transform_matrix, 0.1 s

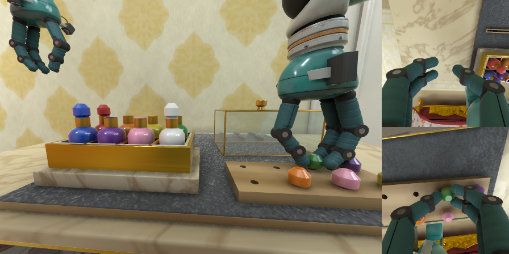R 384 -160 847, -1 -9 -100, 1 -100 9, 13, tips 0 -14 145, 12 17 147, -12 15 146. L 465 373 1021, 1 -1 -100, 0 -100 1, 22, tips 0 20 145, 12 -19 146, -12 -19 147. Base. Head 5 8. Camera 182 8 918, 99 9 -14, 9 -100 0
right matrix: 1.000 0.012 -0.009 0.384 0.012 -0.996 -0.092 -0.160 -0.010 0.092 -0.996 0.847; gripper: 0.013; thumb: 0.000 -0.014 0.145; index: 0.012 0.017 0.147; middle: -0.012 0.015 0.146
left matrix: 1.000 -0.005 0.006 0.465 -0.004 -1.000 -0.007 0.373 0.006 0.007 -1.000 1.021; gripper: 0.022; thumb: 0.000 0.020 0.145; index: 0.012 -0.019 0.146; middle: -0.012 -0.019 0.147
base: 0.000 0.000 0.000
head: 0.087 0.140

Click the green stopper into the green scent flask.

right matrix: 1.000 0.012 -0.008 0.385 0.011 -0.996 -0.092 -0.156 -0.010 0.092 -0.996 0.861; gripper: 0.000; thumb: 0.000 0.018 0.125; index: 0.012 -0.008 0.134; middle: -0.012 -0.010 0.134
left matrix: 1.000 -0.004 0.006 0.465 -0.004 -1.000 -0.007 0.373 0.006 0.007 -1.000 1.021; thumb: 0.000 0.019 0.145; index: 0.012 -0.020 0.146
head: 0.086 0.139
